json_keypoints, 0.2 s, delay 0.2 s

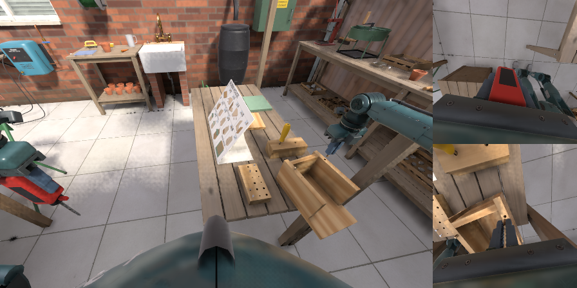R 532 -449 188, 0 1 -100, 16 -99 -1, 6. L 296 397 321, -1 -1 -100, 1 -100 1, 42. Base. Head 0 44. Camera 112 0 633, 72 0 -70, 0 -100 0
{"right": {"points": [531.9, -449.7, 308.0, 530.1, -436.0, 188.1, 534.2, -461.8, 187.9]}, "left": {"points": [296.3, 398.9, 440.5, 295.9, 366.4, 321.0, 295.5, 428.2, 320.1]}, "base": [0.0, 0.0, 0.000], "head": [0.000, 0.768]}

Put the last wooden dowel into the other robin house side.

{"right": {"points": [532.6, -449.4, 294.6, 531.4, -438.8, 174.7, 534.5, -458.6, 174.6]}, "left": {"points": [296.2, 398.7, 441.6, 295.8, 371.2, 321.9, 295.5, 423.0, 321.3]}, "base": [0.2, 0.0, 0.000]}
